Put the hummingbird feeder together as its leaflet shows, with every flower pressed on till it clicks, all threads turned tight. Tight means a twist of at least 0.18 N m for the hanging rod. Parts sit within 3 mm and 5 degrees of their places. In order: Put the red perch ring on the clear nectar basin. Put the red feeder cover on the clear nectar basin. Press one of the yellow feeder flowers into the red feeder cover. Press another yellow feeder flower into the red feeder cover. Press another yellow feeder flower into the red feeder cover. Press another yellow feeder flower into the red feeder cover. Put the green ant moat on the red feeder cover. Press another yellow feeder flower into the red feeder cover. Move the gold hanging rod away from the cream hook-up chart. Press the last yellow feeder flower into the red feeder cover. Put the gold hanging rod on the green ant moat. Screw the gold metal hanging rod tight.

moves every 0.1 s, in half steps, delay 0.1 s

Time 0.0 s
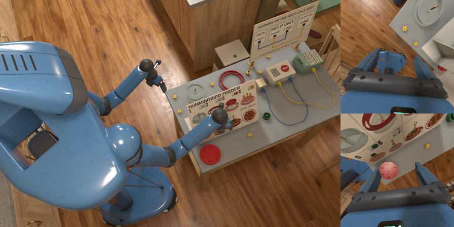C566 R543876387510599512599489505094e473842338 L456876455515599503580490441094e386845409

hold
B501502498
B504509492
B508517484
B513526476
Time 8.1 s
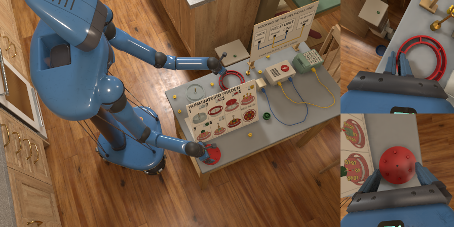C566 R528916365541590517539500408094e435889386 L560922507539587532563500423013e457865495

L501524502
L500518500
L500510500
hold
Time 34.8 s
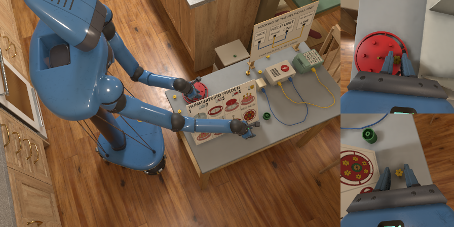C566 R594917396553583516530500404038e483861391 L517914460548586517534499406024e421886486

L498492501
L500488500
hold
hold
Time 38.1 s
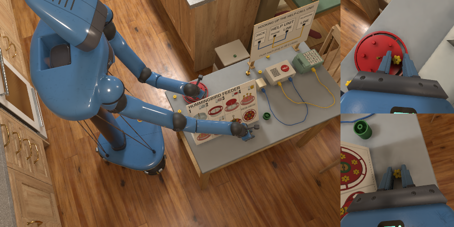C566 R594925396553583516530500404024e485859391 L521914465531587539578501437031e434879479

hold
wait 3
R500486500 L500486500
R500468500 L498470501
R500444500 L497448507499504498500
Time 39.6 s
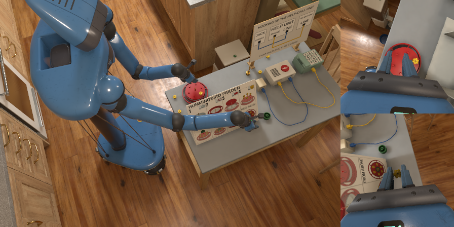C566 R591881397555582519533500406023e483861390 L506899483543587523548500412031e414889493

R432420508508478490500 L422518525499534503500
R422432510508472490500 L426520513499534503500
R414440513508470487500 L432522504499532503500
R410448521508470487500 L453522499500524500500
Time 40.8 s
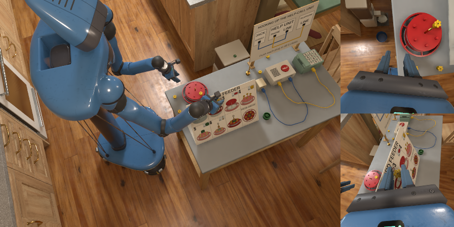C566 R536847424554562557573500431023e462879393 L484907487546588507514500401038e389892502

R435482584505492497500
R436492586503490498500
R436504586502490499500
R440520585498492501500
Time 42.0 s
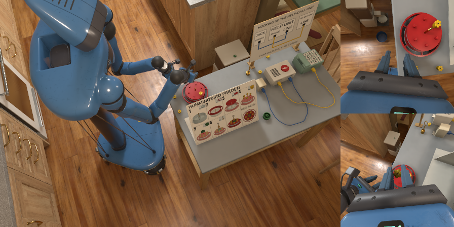C566 R513868473538577551581500441023e448883416 L484906487546588507514500401038e389892502

R549546515489508508500
R531550506493506505500
R514554500
R503558498
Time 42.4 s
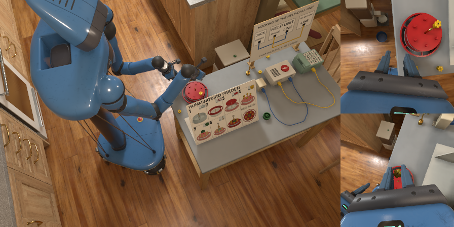C566 R522882476536583543577500437023e449883417 L484907487546588507514500401038e389892502

R501560497500500500500
R502562499
R502560499
R499560498
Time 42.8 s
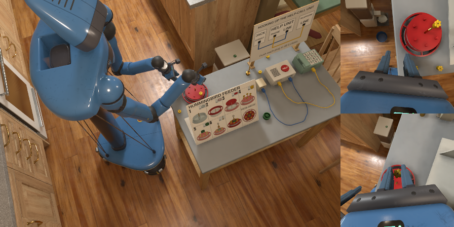C566 R522894476535583543578500437023e443886413 L484907487546588507514500401038e389892502

R499560498
R500554500
R500546500
R500534500
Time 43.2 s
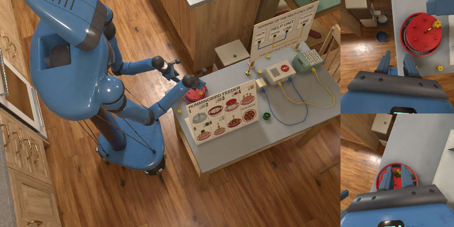C566 R523907476536583543577500437023e439888411 L484906487546588507514500401038e389892502

R497520499
R497508499
R500502500
hold
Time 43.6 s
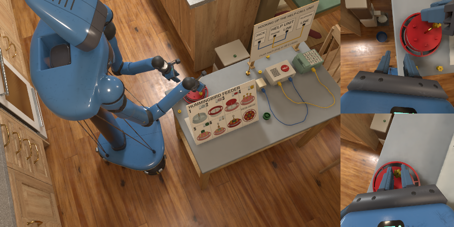C566 R522910476536583543577500437023e438888410 L484907487546588507514500401038e389892502

hold
R503500501
R503502501
R503506501
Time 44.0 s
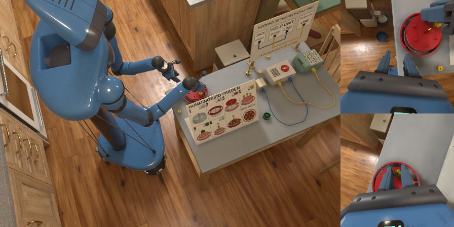C566 R523911476536583543577500437023e438888410 L484907487546588507514500401038e389892502

R502512499
R500514500
R500514500
R500514500
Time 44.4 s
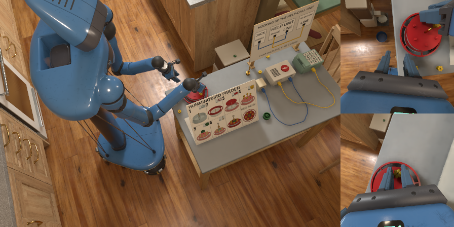C566 R523913476536583543577500437023e437888410 L484907487546588507514500401038e389892502

R499516498
R499520498
hold
R500520500
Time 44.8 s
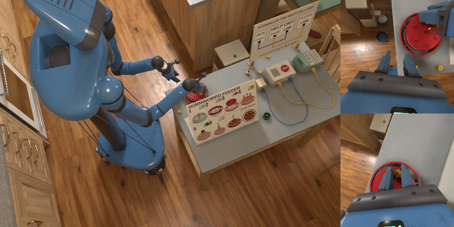C566 R523914476537582544577499437024e437888409 L484906487546588507514500401038e389892502

hold
R500512500
R500504500
R500496500
R500488500
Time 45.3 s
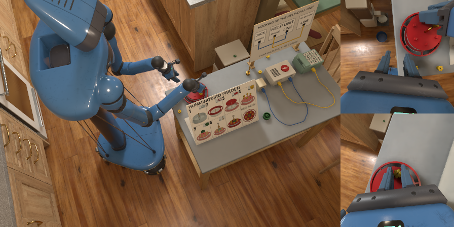C566 R523914476536583543577499437023e437888410 L484907487546588507514500401038e389892502

L500498500
R497494499
hold
R500498500
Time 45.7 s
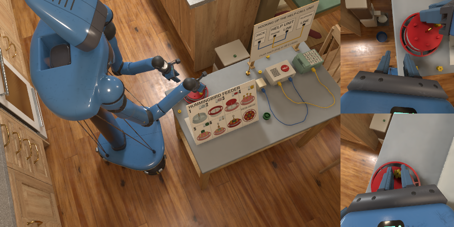C566 R523912476536583543577499437023e438888410 L484906487546588507514500401038e389892502

hold
hold
R500500500
R500506500
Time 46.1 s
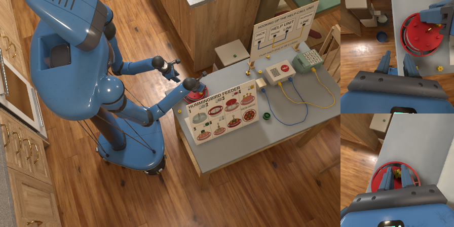C566 R523912476536583543577500437023e438888410 L484906487546588507514500401038e389892502

R500512500500500500510
R499508498500500500507
hold
hold
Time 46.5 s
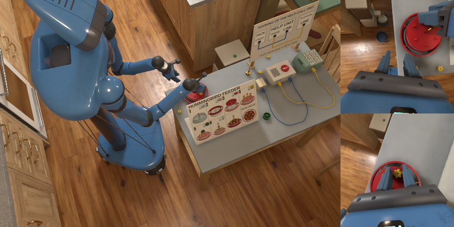C566 R523914476536583543577500437033e437888410 L484906487546588507514500401038e389892502

hold
hold
hold
hold
R500488500
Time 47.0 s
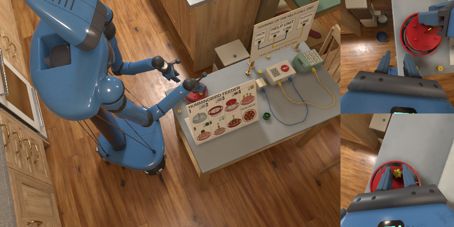C566 R523914476536583543577500437030e437888410 L484906487546588507514500401038e389892502

R500470500
R500444500
R498422501502500499500
R497406499505498497500
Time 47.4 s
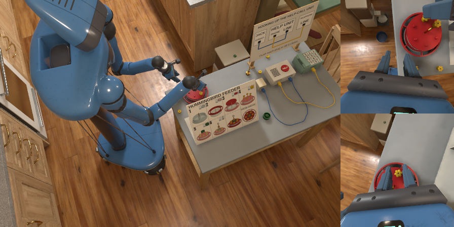C566 R523902476536582544577500437030e440887411 L484906487546588507514500401038e389892502

R496398498508496494500 L501500497
R493394497511494495500 L501502487500504500500
R491394497514494493500 L501506470500508500500
R489396495516492489500 L504512443500516500500
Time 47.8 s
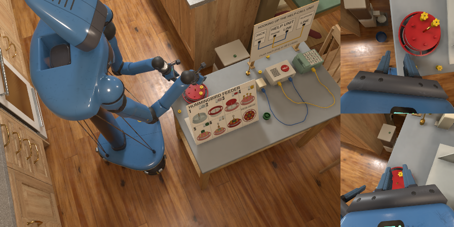C566 R521879475539576552580501440030e446885414 L485907484546588505511500401038e389892502

R489396491518492487500 L506516418501522502500
R492396481519494489500 L506520403499528503500
R494402467519496489500 L506522396499530503500
R498418445515502490500 L506522393499530503500
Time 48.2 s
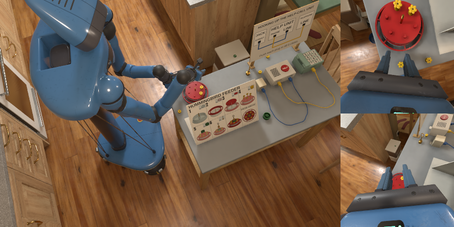C566 R519856471543564564582501443030e451883413 L486912464545589497491501400038e395892499

R505436423511510492500 L506522393498530501500
R512460409508514494500 L506520401498530501500
R515482399505518497500 L506518411499526503500
R516498396502522499500 L503512434498518501500
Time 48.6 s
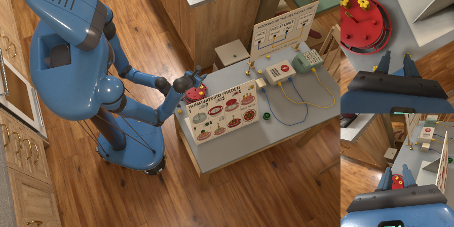C566 R521846451552558563576501435030e454883405 L487916442542590487470501405038e402891493

R519506397500522500500 L501508460498512501500
R519506397500522500500 L500502483
R519506394500524500500 L501500497
R519506394500524500500
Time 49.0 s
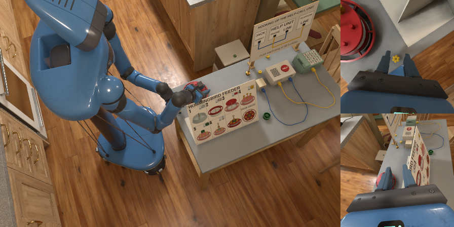C566 R525847427562557553564502423030e452884396 L488917436541590485465500406038e404891492

R516506401498522501500
R509504440498514501500
R505502482
hold
